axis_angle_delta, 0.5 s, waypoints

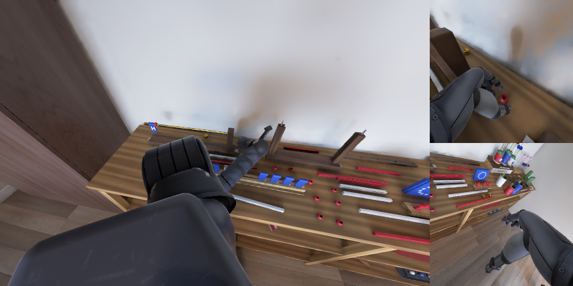R 511 -201 1177, 0 0 -100, 100 0 0, 96, tips 15 -12 123, 21 106 124, 4 106 125, -13 107 122, -28 104 102. L 458 553 871, 47 27 -84, 50 -87 0, 22, tips 15 -21 125, 15 -73 125, 6 -43 74, -10 -40 66, -21 -39 59. Base. Head 70 46. Camera 78 76 1487, 24 65 -72, 94 -34 0

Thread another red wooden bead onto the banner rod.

right position: 0.0 0.0 0.0
left position: -0.2 0.3 -1.7; rotation: -0.92 0.39 -0.02 0.4; thumb: 0.0 0.0 0.0; index: 0.0 0.0 0.0; middle: 0.0 0.0 0.1; ring: 0.0 0.0 0.0; little: 0.0 0.0 0.0
base: 0.0 0.0 0.0
head: -0.1 0.0
